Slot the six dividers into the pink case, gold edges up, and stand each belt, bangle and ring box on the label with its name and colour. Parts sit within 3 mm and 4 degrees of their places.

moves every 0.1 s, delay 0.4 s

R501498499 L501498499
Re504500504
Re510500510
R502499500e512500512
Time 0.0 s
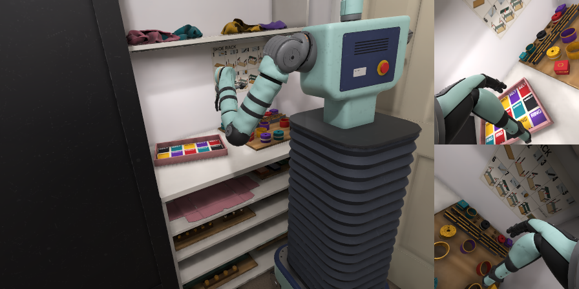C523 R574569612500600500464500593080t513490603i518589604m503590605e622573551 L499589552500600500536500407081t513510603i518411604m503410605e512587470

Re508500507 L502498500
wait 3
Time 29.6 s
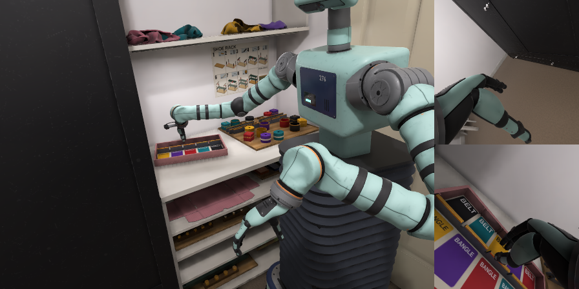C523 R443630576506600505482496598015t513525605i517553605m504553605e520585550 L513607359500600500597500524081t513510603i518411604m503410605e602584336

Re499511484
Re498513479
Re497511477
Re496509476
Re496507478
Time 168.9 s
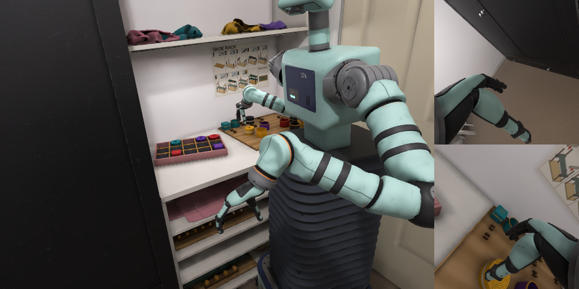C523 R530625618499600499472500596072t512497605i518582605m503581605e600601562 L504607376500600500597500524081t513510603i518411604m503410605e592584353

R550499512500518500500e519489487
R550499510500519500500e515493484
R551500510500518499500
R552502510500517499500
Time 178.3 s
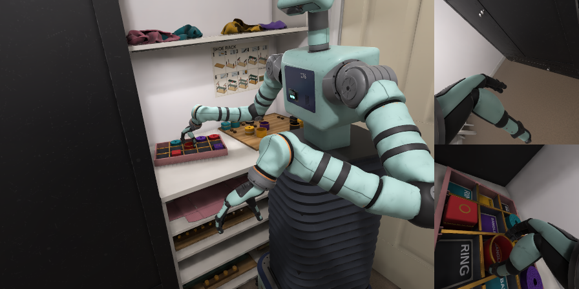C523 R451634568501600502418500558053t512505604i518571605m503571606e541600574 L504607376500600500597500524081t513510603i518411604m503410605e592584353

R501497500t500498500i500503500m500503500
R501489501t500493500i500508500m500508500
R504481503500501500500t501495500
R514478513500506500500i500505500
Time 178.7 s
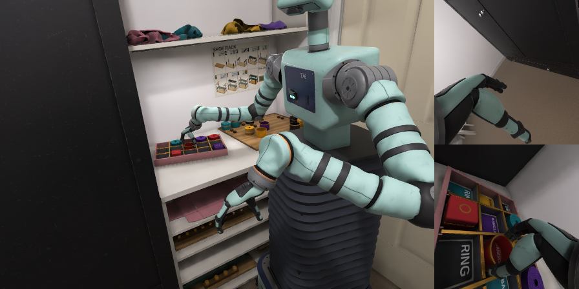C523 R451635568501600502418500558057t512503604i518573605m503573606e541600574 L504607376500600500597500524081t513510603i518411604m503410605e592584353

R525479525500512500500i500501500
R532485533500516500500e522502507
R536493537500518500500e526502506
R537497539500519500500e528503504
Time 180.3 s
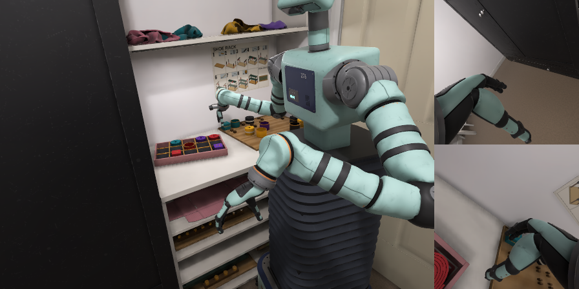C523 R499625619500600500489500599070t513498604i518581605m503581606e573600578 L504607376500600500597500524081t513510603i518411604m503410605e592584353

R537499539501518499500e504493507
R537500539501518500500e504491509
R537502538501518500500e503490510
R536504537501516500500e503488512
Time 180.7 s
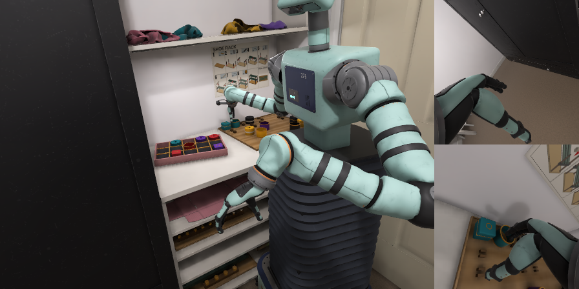C523 R515625636500600499517501599070t513498604i518581605m503581606e576598580 L504607376500600500597500524081t513510603i518411604m503410605e592584353

R534506535501513500500
R527507527501509500500
R517507517501505500500
R509504508
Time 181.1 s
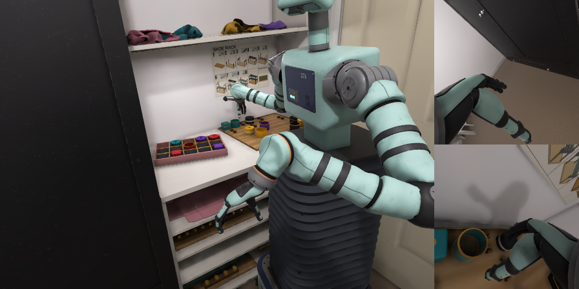C523 R531626653500600500543500590070t513498604i518581605m503581606e578593585 L504607376500600500597500524081t513510603i518411604m503410605e592584353

R503500502
R500498500500500500500
hold
R500500500
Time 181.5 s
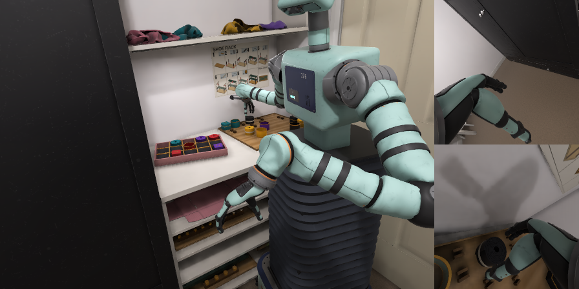C523 R541629664500600500553500584070t513498604i518581605m503581606e579590588 L504607376500600500597500524081t513510603i518411604m503410605e592584353

R500506500
R500511500
R500511500
R500509500
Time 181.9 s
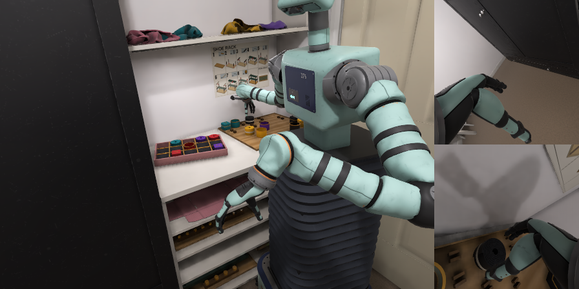C523 R541630664500600500554500584070t513498604i518581605m503581606e578590588 L504607376500600500597500524081t513510603i518411604m503410605e592584353

R500504500
hold
hold
hold
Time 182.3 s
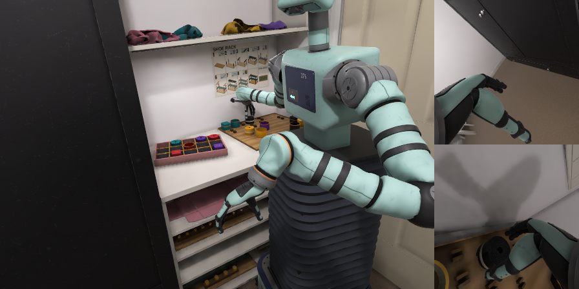C523 R541635664500600500553500585070t513498604i518581605m503581606e578591587 L504607376500600500597500524081t513510603i518411604m503410605e592584353

hold
hold
R501498499
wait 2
R501500499t500503500i500497500m500498499
Rt500509500i500491500m500493499
R501500500t500512500i500488500m500489500
Rt500512500i500489500m500488500
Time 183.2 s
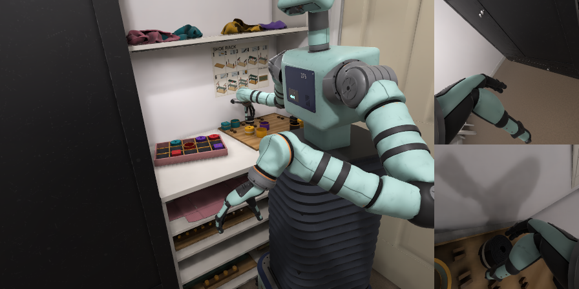C523 R541635664500600500553500585070t513498604i518581605m503581606e578591587 L504607376500600500597500524081t513510603i518411604m503410605e592584353

Rt500505500i500497500m500498500
Rt501514500i499492500m500499500
Rt501524497i499486499m500496499
R500496500t501525497i499485499m500494499
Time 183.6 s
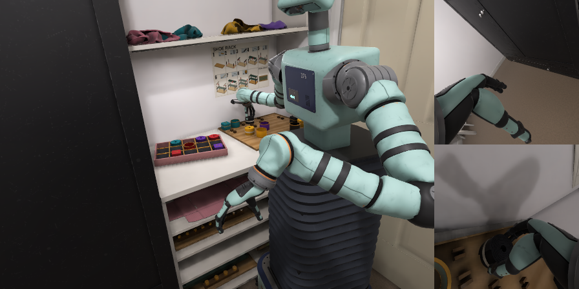C523 R541636664500600500553500584053t513506604i518572605m503571605e578591587 L504607376500600500597500524081t513510603i518411604m503410605e592584353

R500489500t502525496i500482498m500491499
R500480499i500481498
R500469498500499500500
R496461496500498500500e502494504
R483466488500494500500
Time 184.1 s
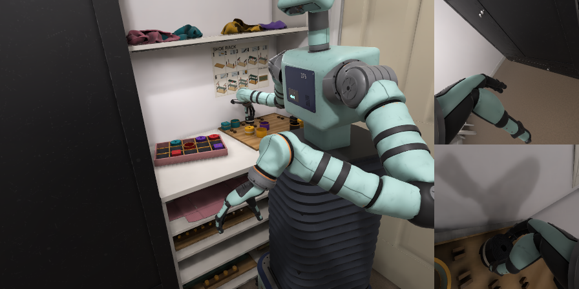C523 R541635664500600500553500585051t512508605i518572605m503572605e578591587 L504607376500600500597500524081t513510603i518411604m503410605e592584353

R468475479500489500500
R460486474500486500500
R457494472500485500500e488507496
R457498471499484500500e488506497
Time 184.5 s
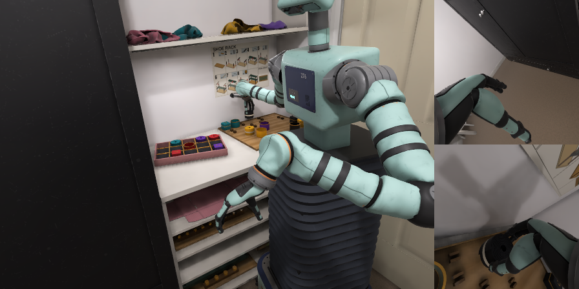C523 R539622663499600500551500586051t513508605i519571606m503571605e578590588 L504606376500600500597500524081t513510603i518411604m503410605e592584353

R457498471499484500500e486505498
R457498472500485500500e484504498
R457498472500485500500e483503498
R457498472499484501500e482502499
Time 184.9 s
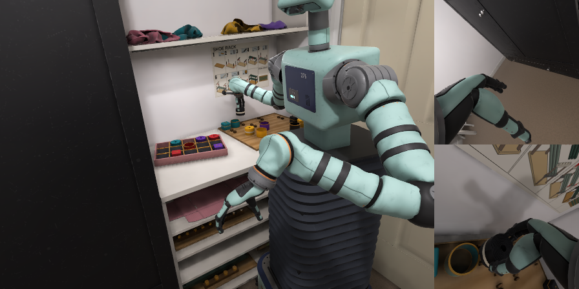C523 R521617651500600501531500595051t513508605i519571606m503571605e573593586 L504607376500600500597500524081t513510603i518411604m503410605e592584353

R458498472499484501500e481501499
R458498472500485501500e480500499
R457498471500485501500e478499500
R458498472500485500500e477498500
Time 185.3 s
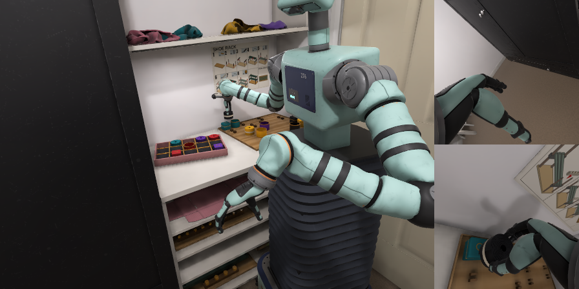C523 R502617638500600501508499600051t513508605i519571606m503571605e565594586 L504607376500600500597500524081t513510603i518411604m503410605e592584353

R458498472500485500500e476497499
R458497472499484501500
R458498472499484501500
R458498472500485501500
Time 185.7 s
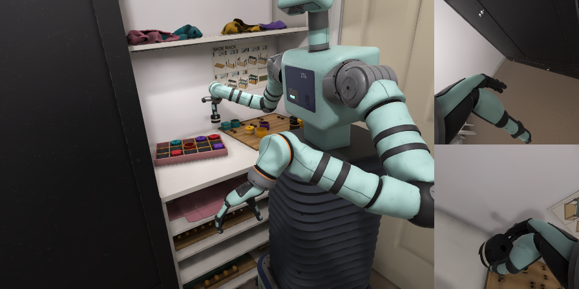C523 R482617625500600501484499599051t513508605i519571606m503571605e555594585 L504607376500600500597500524081t513510603i518411604m503410605e592584353

R458498472500485501500
R457498472499484501500
R457498472499484501500
R458498472500485501500e469489493
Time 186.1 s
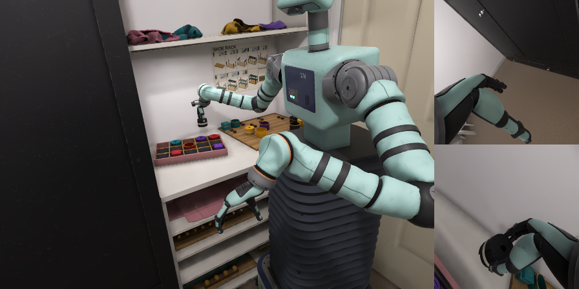C523 R463617613501600501461500592051t513508605i519571606m503571605e543592584 L504607376500600500597500524081t513510603i518411604m503410605e592584353

R458498472500485501500
R458499472499485501500
R458501472499486501500
R459504473500487501500
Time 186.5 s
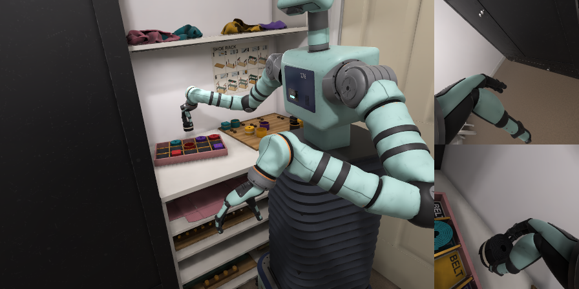C523 R443617600500600500440500580051t513508605i519571606m503571605e529588580 L504607376500600500597500524081t513510603i518411604m503410605e592584353

R462507475500489501500
R472508481500493501500
R482507488500497501500
R492504494
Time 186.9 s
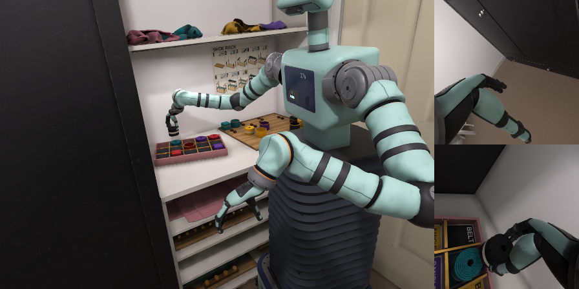C523 R424618587500600500424500565051t513508605i519571606m503571605e514583573 L504607376500600500597500524081t513510603i518411604m503410605e592584353

hold
hold
hold
R501498500500499500500
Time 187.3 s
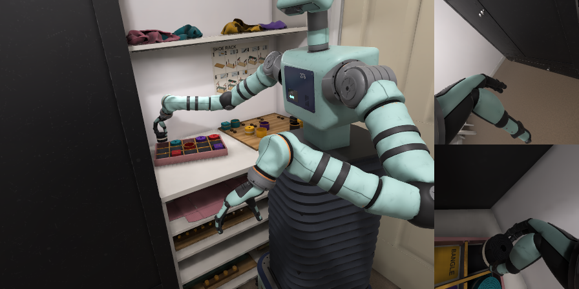C523 R413622580500600501419500558051t513508605i519571606m503571605e507580566 L504607376500600500597500524081t513510603i518411604m503410605e593584353

hold
R502503500
R503511500499500500500
R503517500
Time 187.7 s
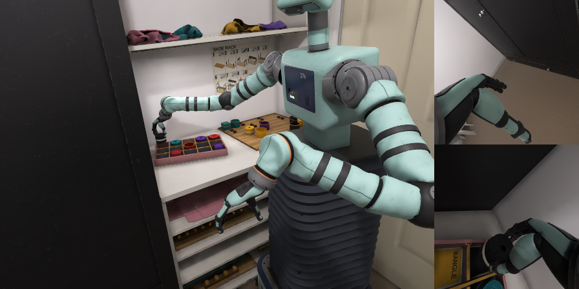C523 R413622580500600501419499558051t513508605i519571606m503571605e507580566 L504607376500600500597500524081t513510603i518411604m503410605e593584353

R502520500
R502518500
R502512500
R501506500
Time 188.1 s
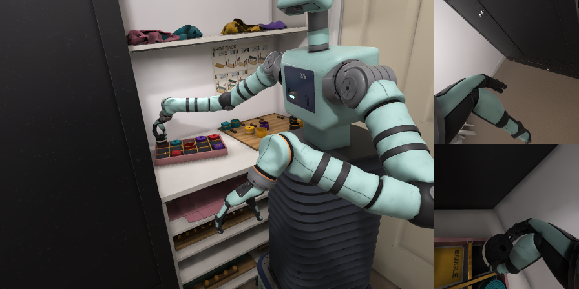C523 R413626580500600500418500557051t513508605i519571606m503571605e507581566 L504607376500600500597500524081t513510603i518411604m503410605e593584353

R501501500t502525495i498482497m501492498
hold
hold
hold
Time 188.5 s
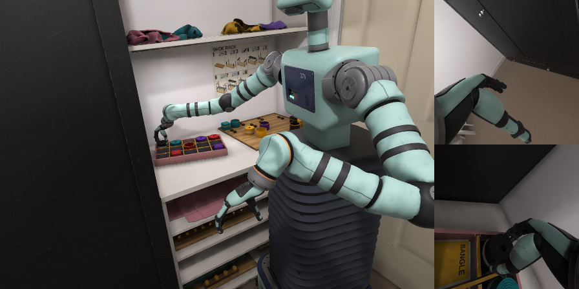C523 R413634580500600500418500557051t513508605i519571606m503571605e507582564 L504607376500600500597500524081t513510603i518411604m503410605e593584353

Rt502520498i499487499m501494500
R501498500t500507500i500496500m500498500
Rt500499500i500501500m500501500
Rt500499500i500501500m500501500
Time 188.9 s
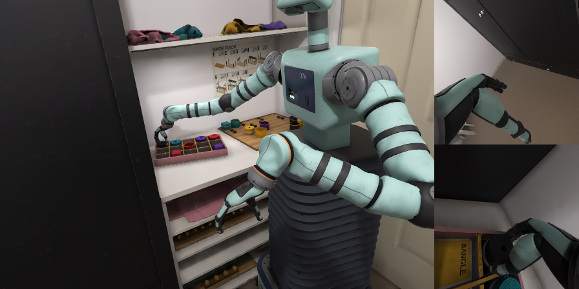C523 R413634580500600500418500557051t513507604i517571605m503571605e507582564 L504607376500600500597500524081t513510603i518411604m503410605e593584353

Rt500499500i500502500m500502500
Rt500498500i500502500m500503500
Rt500494500i500506500m500506500
Ri500506500
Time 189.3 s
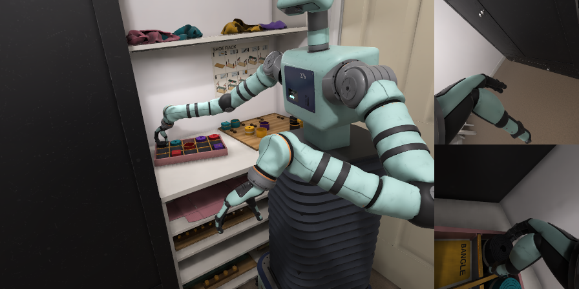C523 R413635580500600500418500557054t513505605i517573605m503572605e507582564 L504607376500600500597500524081t513510603i518411604m503410605e593584353

R501499500t500496500i500504500
Ri500501500
R501497500
R501493500t500501500
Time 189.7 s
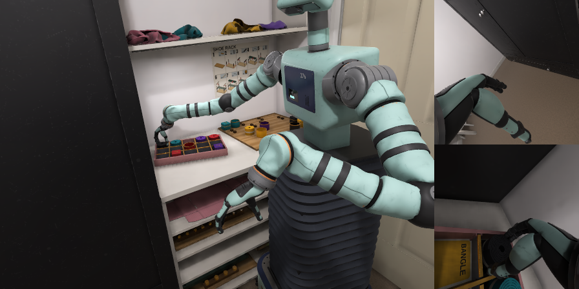C523 R413634580500600500418500557064t513501605i517578605m503577605e507582564 L504607376500600500597500524081t513510603i518411604m503410605e593584353

R502489500
R502487500
R501488500
R501492500
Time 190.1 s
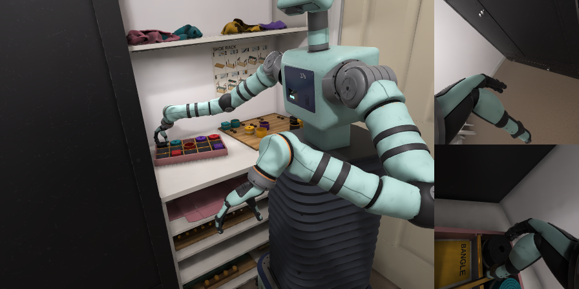C523 R413634580500600500418500557066t513499605i518579605m503578605e507582564 L504607376500600500597500524081t513510603i518411604m503410605e593584353

hold
hold
hold
R501498499
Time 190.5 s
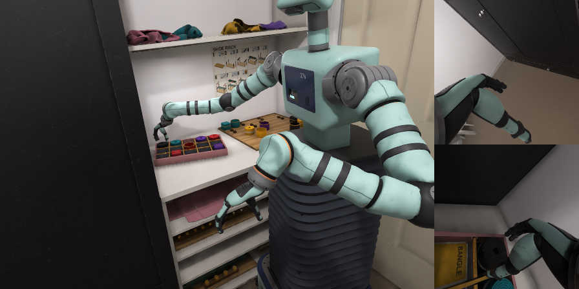C523 R413629580500600500418500557066t513500605i518579605m503578605e507582565 L504607376500600500597500524081t513510603i518411604m503410605e593584353

Re499506490
R501498500e498511483
Re497510482
Re497508481
hold
Re498502493
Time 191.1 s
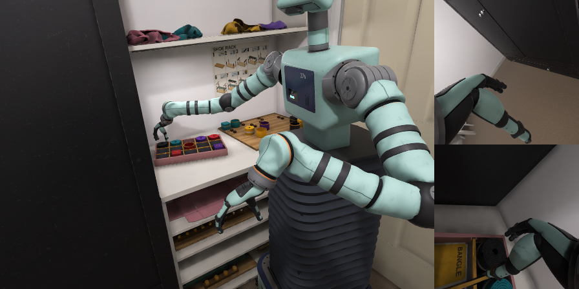C523 R413629580500600499418500557066t513500605i518579605m503578605e507584562 L504607376500600500597500524081t513510603i518411604m503410605e592584353

hold
hold
hold
R509498503500501500500t500501500i500499500m500499500
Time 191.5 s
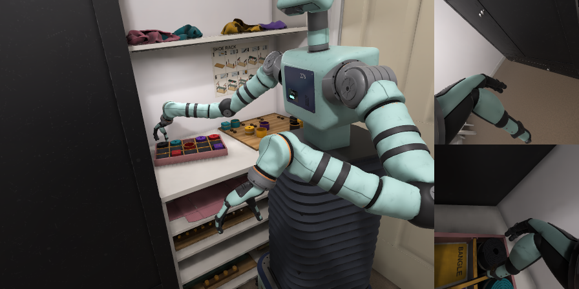C523 R413629580500600500418500557066t513500605i518579605m503578605e506587556 L504607376500600500597500524081t513510603i518411604m503410605e592584353

R519498506500502500500
R531498510501502500500t500508501i500495501m500497500
R541498514501502499500t500502500i500498500m500498500
R548497516501503499500t500505500i500497500
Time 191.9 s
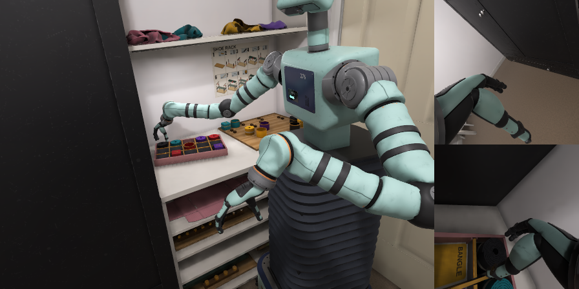C523 R414629580500600500418500558066t513500605i518579605m503578605e507588557 L504607376500600500597500524081t513510603i518411604m503410605e592584353

R550497516501504499500t500512500i500492500m500496500
R551498516501504498500t499500500i501500500m500499500
R551498516501503498500i500501500
R551498517502503498500
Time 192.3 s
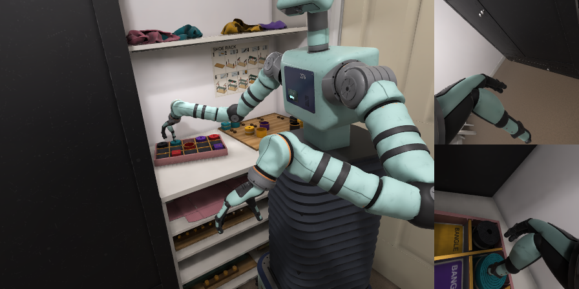C523 R428629585500600501420500560059t513504605i517575606m503576605e522599560 L504607376500600500597500524081t513510603i518411604m503410605e592584353

R551498517501503498500e540510506
R551498517501503498500e540507506
R551499517501504498500e540505503
R551499517501504498500
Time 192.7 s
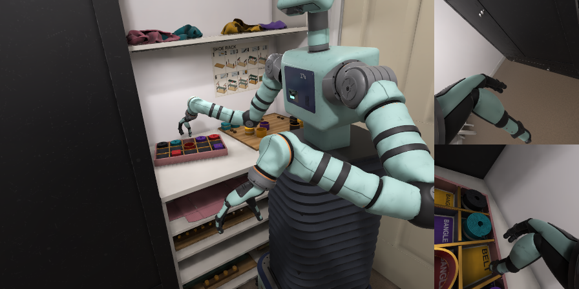C523 R451628593502600503423499564055t512506605i518574606m503574605e540607562 L504607376500600500597500524081t513510603i518411604m503410605e592584353

R551498516501503498500
R551498516501503499500
R550498517501503499500
R550498517501503498500
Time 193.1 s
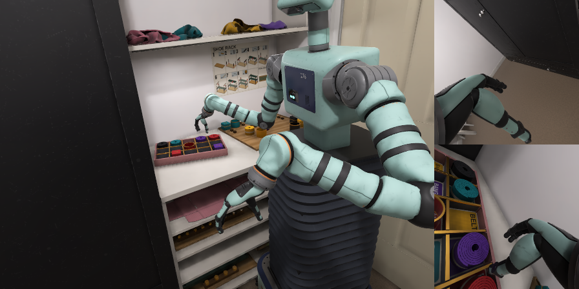C523 R473628600504600505427500568057t512505605i517574606m503575605e558609564 L504607376500600500597500524081t513510603i518411604m503410605e592584353

R551498517501504498500
R551498517501504498500
R550498516501503498500
R550498516501503499500
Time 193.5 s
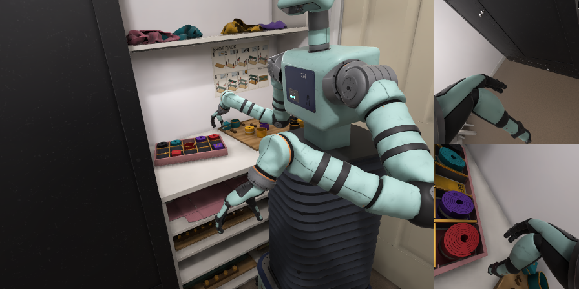C523 R496627608505600506430499571057t512505605i517574606m503575605e577608564 L504607376500600500597500524081t513510603i518411604m503410605e592584353

R550498517501504499500
R550498517501504498500e541477499
R550498516501503498500e542473499
R550498517501503499500e533480491
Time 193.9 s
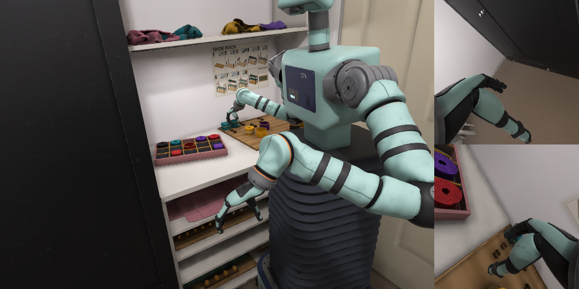C523 R518627616508599508434500575057t512505605i517574606m503575605e595603562 L504607376500600500597500524081t513510603i518411604m503410605e592584353

R550498517501503499500e526484487
R550498516501503498500e524484487
R550498516501504498500
R549498517501504499500
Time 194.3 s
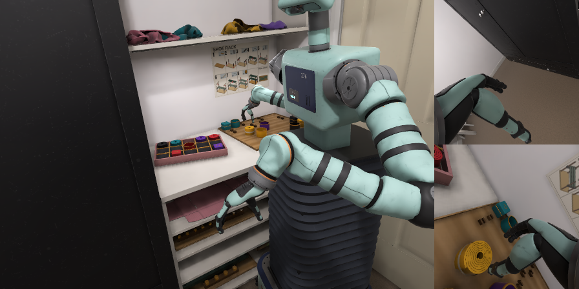C523 R541626623510599509438499578057t512505605i517574606m503575605e612594559 L504607376500600500597500524081t513510603i518411604m503410605e592584353

R549498517501503499500
R549498517501503498500
R550498516501503498500e512486494
R550500516501503498500e509488496
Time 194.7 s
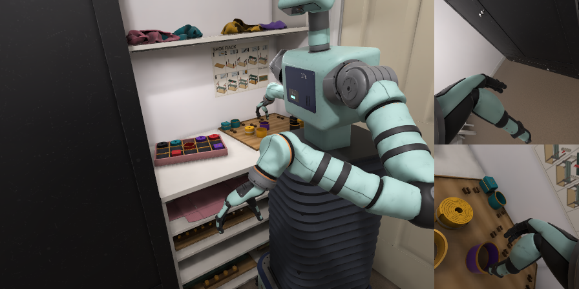C523 R563626631513599510442499582057t512505605i517574606m503575605e622586554 L504607376500600500597500524081t513510603i518411604m503410605e592584353

R549501516501503498500e508489497
R547504516501503499500
R544506515501503499500
R534507512
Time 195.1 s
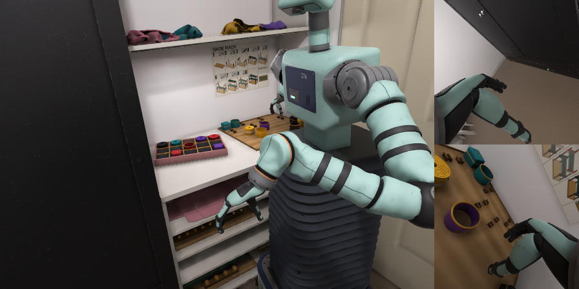C523 R586625639515598510446499584057t512505605i517574606m503575605e628579552 L505607376500600500597500524081t513510603i518411604m503410605e592584353

R522508507500501499500
R510505503
hold
hold
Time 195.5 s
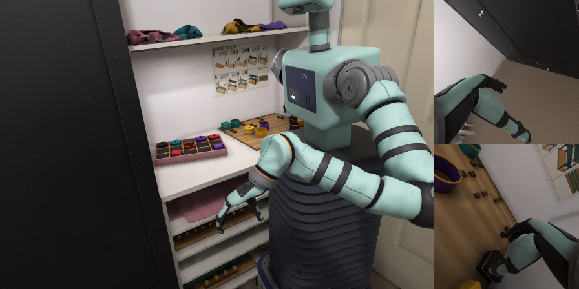C523 R606628646517598511449499586057t512505605i517574606m503575605e630575553 L505607376500600500597500524081t513510603i518411604m503410605e592584353

hold
hold
R499499501
R498499501
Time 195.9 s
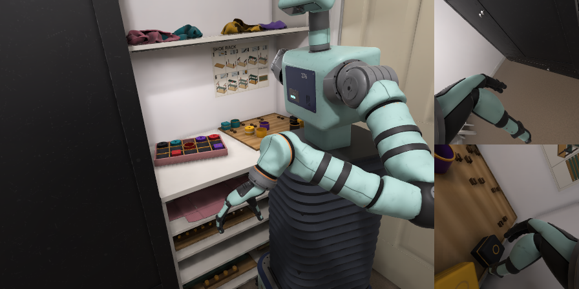C523 R611630647517598511450500587057t512505605i517574606m503575605e630575553 L505607376500600500597500524081t513510603i518411604m503410605e592584353

hold
hold
hold
R500506501
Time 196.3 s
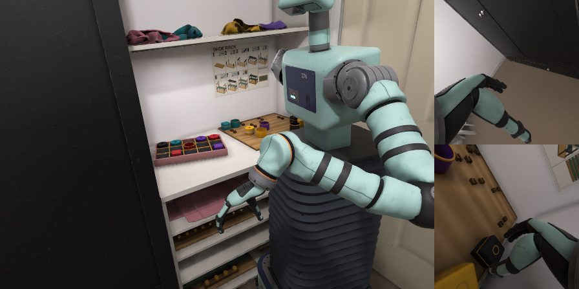C523 R610630647518598511450500587057t512505605i517574606m503575605e630575553 L505607376500600500597500524081t513510603i518411604m503410605e592584353

R500512502
R499512501
R499509500
R500505500
hold
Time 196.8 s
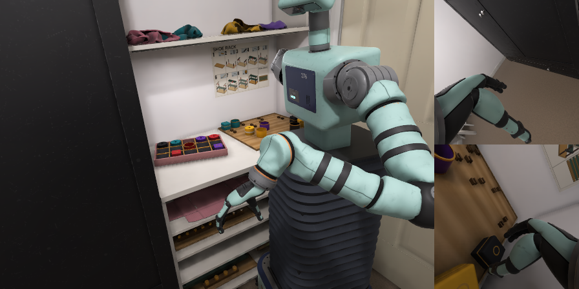C523 R610632648518598511450500586057t512505605i517574606m503575605e629577554 L505607376500600500597500524081t513510603i518411604m503410605e592584353

hold
hold
Rt500503500i500496500m500494500
Rt500509500i500490500m500489500
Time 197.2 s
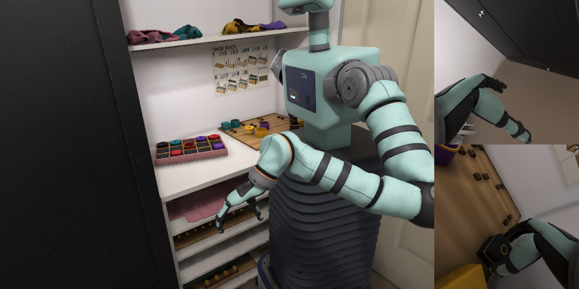C523 R610636648518598511450500586057t512505605i517574606m503575605e628578554 L505607376500600500597500524081t513510603i518411604m503410605e592584353

Rt500509500i500489500m500488500
Rt500509500i500489500m500495500
Rt500498500i500499500m500499500
Rt501506499i500497499m500498499
Rt501514498i500492499m500495499
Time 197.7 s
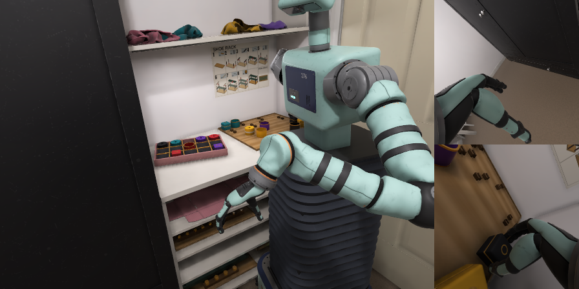C523 R610636648518598511450500587046t512509605i517568606m503568605e628578554 L505607376500600500597500524081t513510603i518411604m503410605e592584353

Rt502521496i500489497m500494498
Rt501519497i500489498
Rt501520496i500486497m500491498
R500494500
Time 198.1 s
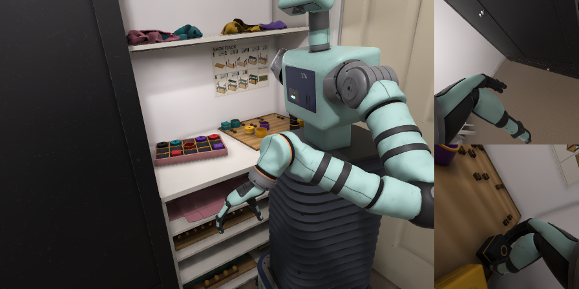C523 R610636648518598511450500587043t512510605i518565606m503565605e628578554 L505607376500600500597500524081t513510603i518411604m503410605e592584353

R500485500
R498474500500499500500e506490500
R496463500e505492498
R485463498500497500500e499503498
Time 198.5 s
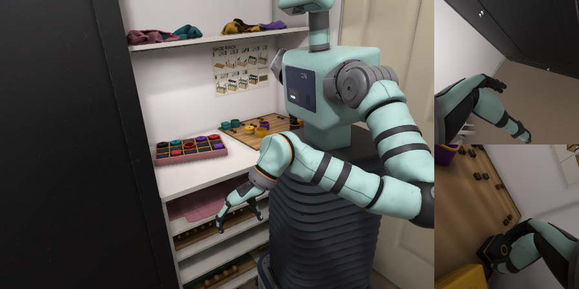C523 R610635648518598511450500587041t513512605i518565605m503565605e628578554 L505607376500600500597500524081t513510603i518411604m503410605e592584353

R468472495500494500500e494510501
R455483493500492499500e494507505
R449492493500491500500e494505508
R447497493500490501500e491507511
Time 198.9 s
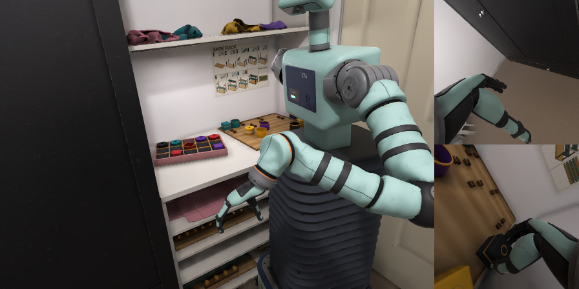C523 R609623648517598511449500586041t513511604i518564605m503564605e630576553 L505606376500600500597500524081t513510603i518411604m503410605e592584353

R448499492500490500500e490508512
R448499490500490500500e488508514
R448499489499490501500e487509514
R449498488499490500500
